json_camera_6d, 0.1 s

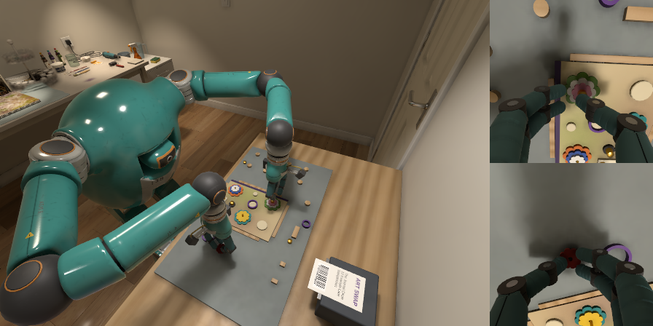R -67 227 649, 3 74 67, -74 -43 51, 9, tips 0 -14 145, 12 14 146, -12 12 147. L 97 99 762, 3 74 67, -47 60 -65, 11, tips 0 14 144, 12 -14 146, -12 -14 147. Base. Camera 641, -3 -74 -67
{"right": {"position": [-0.067, 0.227, 0.649], "rotation": [-0.671, 0.514, -0.534, -0.741, -0.435, 0.512], "gripper": 0.009, "thumb": [0.000, -0.014, 0.145], "index": [0.012, 0.014, 0.146], "middle": [-0.012, 0.012, 0.147]}, "left": {"position": [0.097, 0.099, 0.762], "rotation": [0.883, 0.292, -0.366, -0.467, 0.601, -0.648], "gripper": 0.011, "thumb": [0.000, 0.014, 0.144], "index": [0.012, -0.014, 0.146], "middle": [-0.012, -0.014, 0.147]}, "base": [0.000, 0.000, 0.000]}

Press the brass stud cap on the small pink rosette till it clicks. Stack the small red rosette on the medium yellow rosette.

{"right": {"position": [-0.053, 0.203, 0.660], "rotation": [-0.671, 0.513, -0.536, -0.741, -0.436, 0.510], "gripper": 0.000, "thumb": [0.000, -0.010, 0.144], "index": [0.012, 0.011, 0.146], "middle": [-0.012, 0.009, 0.145]}, "left": {"position": [0.098, 0.106, 0.770], "rotation": [0.884, 0.296, -0.362, -0.466, 0.608, -0.643], "gripper": 0.013, "thumb": [0.000, 0.016, 0.146], "index": [0.012, -0.015, 0.147], "middle": [-0.012, -0.014, 0.147]}, "base": [0.000, 0.000, 0.000]}
